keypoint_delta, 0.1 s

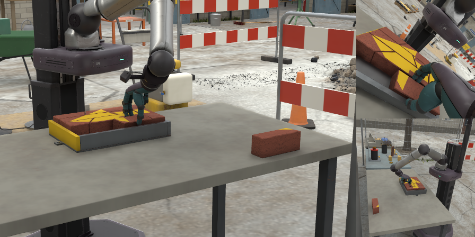R -138 466 1803, -8 99 12, -53 -15 83, 49, tips 15 15 125, 24 78 126, 7 79 126, -10 43 56, -22 42 51. Base. Camera 1340, 0 25 97, 100 0 0

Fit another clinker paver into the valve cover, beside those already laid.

R501499498504502494495499508t500497500i499504500m500504500r500498504l500499503 B500500500
